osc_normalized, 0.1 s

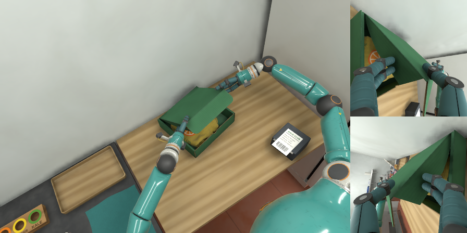R 676 -173 200, 29 90 -32, 25 -40 -88, 58, tips 0 -38 146, 12 37 147, -12 37 147. L 625 63 195, 64 -70 -33, -7 -48 87, 58, tips 0 38 145, 12 -37 147, -12 -37 146. Base. Camera 53 297 1189, 52 -19 -83, -53 -83 -15

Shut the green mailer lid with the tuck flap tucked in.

[-0.009, -0.001, -0.011, 0.001, -0.009, 0.009, 0.12, 0.000, 0.000, 0.000, 0.000, 0.000, 0.000, 0.000, 0.000, 0.000, -0.009, 0.007, -0.013, 0.014, -0.010, -0.006, 0.12, 0.000, 0.000, 0.000, 0.000, 0.000, 0.000, 0.000, 0.000, 0.000, 0.000, 0.000, 0.000]
